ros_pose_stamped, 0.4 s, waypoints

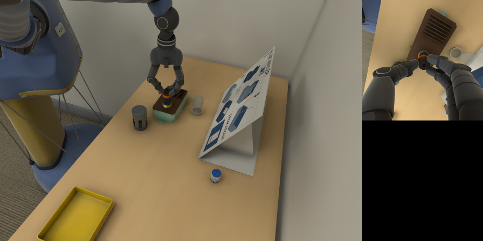R 581 -361 126, 0 0 -100, 100 -8 0, 17, tips 0 -20 176, 15 19 178, -15 19 179. Base. Camera 524 -1115 686, 12 71 -69, 99 -12 5
pose: {position: {x: 0.5814, y: -0.3614, z: 0.1259}, orientation: {x: 0.735, y: 0.678, z: -0.002, w: 0.000}}
gripper: {position: 0.0167}
thumb: {thumb_x: 0.0000, thumb_y: -0.0200, thumb_z: 0.1763}
index: {index_x: 0.0152, index_y: 0.0190, index_z: 0.1780}
middle: {middle_x: -0.0152, middle_y: 0.0195, middle_z: 0.1787}
base: {forward: 0.0000, left: 0.0000, turn_left: 0.000}

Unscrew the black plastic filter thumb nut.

pose: {position: {x: 0.5817, y: -0.3629, z: 0.1259}, orientation: {x: 0.523, y: 0.852, z: -0.002, w: 0.000}}
gripper: {position: 0.0000}
thumb: {thumb_x: 0.0000, thumb_y: 0.0016, thumb_z: 0.1657}
index: {index_x: 0.0152, index_y: 0.0013, index_z: 0.1707}
middle: {middle_x: -0.0152, middle_y: 0.0005, middle_z: 0.1701}
